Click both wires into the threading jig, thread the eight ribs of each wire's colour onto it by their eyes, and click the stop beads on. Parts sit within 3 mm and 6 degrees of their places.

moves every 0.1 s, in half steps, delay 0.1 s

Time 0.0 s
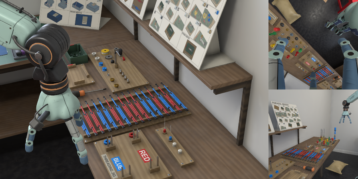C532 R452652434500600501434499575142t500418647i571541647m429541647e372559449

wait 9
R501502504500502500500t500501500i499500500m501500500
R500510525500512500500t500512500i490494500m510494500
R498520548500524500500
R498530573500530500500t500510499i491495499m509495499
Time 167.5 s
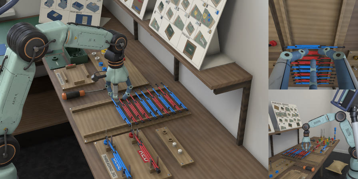C532 R474720584500600500513500599032t500477646i521512647m479512647e412632531

R467540557498502504500
R473532545500502504500
R480522530500500504500
R488520515500500504500
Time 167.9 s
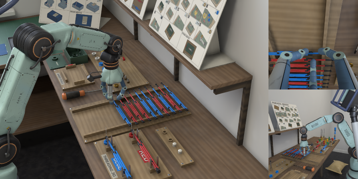C532 R467729596497600498514503599032t500477646i521512647m479512647e414635537

R492518503500498502500
R472512485502488500500
R453504473502478500500
R475498475500476500500
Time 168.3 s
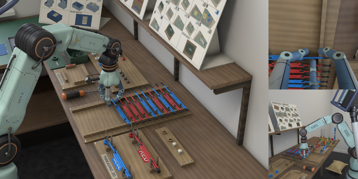C532 R463732596495600498510503599032t500477646i521512647m479512647e414635537

R510500483500480500500
R529506477502488496500
R530510465505496493500
R534508451503500492500
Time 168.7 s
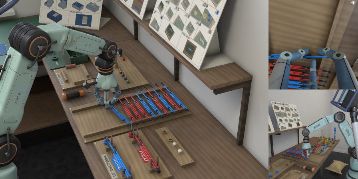C532 R461733592496600498496502600032t500477646i521512647m479512647e412633534

R536504446
R522502464
hold
R500500500
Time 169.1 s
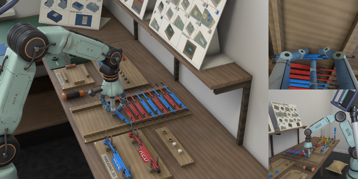C532 R468734582500600500496500600032t500477646i521512647m479512647e411632530

hold
Rt500505500i496498500m505497500
hold
Rt500505500i496498500m505497500
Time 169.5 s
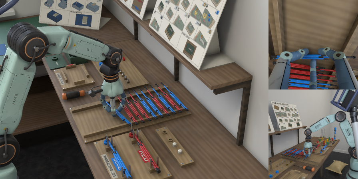C532 R469734582500600500496500600030t500478646i520511647m480511647e411632530

Rt500499500i495498500m501500499
Rt500499500i495498500
Ri495497500
Rt500501499i498499499m502499499
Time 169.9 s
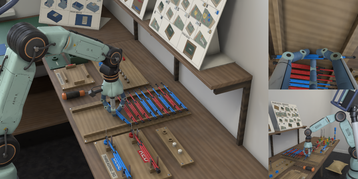C532 R469734582500600500496500600023t500480647i515509647m481511647e411632530

Rt500504498i495498497m506496497
R500498500t500505498i494498496m508496497
R500488500i495498497
R500472498
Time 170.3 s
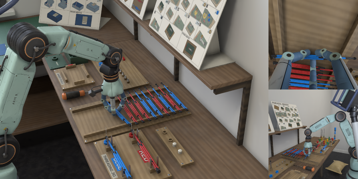C532 R469734582500600500496500600019t500482645i513506645m482510646e411632530

R500452498
R501434494
R503424476500502500500i496500499
R503426452500506498500
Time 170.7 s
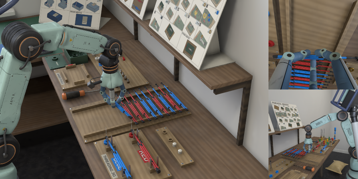C532 R469722580500600500496500600018t500483645i513505645m482510646e408630528

R504450426500508498500
R506478408500508498500
R510492398500506498500
R508498398500506498500
